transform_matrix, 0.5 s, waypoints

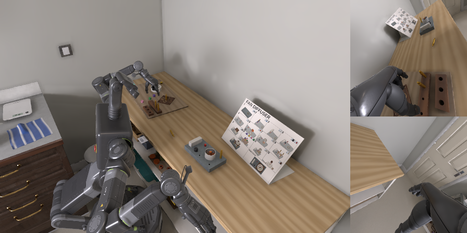R 299 -603 184, 0 0 -100, 70 -72 0, 96, tips 15 -12 123, 21 106 124, 4 106 125, -13 107 122, -28 104 102. L 347 470 136, 1 -1 -100, -77 64 -2, 55, tips 15 -1 125, 15 -97 126, 7 -44 74, -10 -41 65, -21 -39 59. Base. Camera 90 -1040 1033, 22 78 -59, 96 -28 -1
right matrix: 0.715 0.699 0.003 0.299 0.699 -0.715 -0.001 -0.603 0.002 0.003 -1.000 0.184; gripper: 0.096; thumb: 0.015 -0.012 0.123; index: 0.021 0.106 0.124; middle: 0.004 0.106 0.125; ring: -0.013 0.107 0.122; little: -0.028 0.104 0.102
left matrix: -0.637 -0.770 0.012 0.347 -0.771 0.637 -0.011 0.470 0.001 -0.016 -1.000 0.136; gripper: 0.055; thumb: 0.015 -0.001 0.125; index: 0.015 -0.097 0.126; middle: 0.007 -0.044 0.074; ring: -0.010 -0.041 0.065; little: -0.021 -0.039 0.059
base: 0.000 0.000 0.000

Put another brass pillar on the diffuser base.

right matrix: 0.707 0.707 0.000 0.299 0.707 -0.707 0.001 -0.603 0.000 -0.001 -1.000 0.184
left matrix: -0.904 -0.425 0.045 0.351 -0.428 0.901 -0.072 0.371 -0.010 -0.084 -0.996 0.145; gripper: 0.026; thumb: 0.017 -0.022 0.107; index: 0.016 -0.075 0.108; ring: -0.010 -0.042 0.065
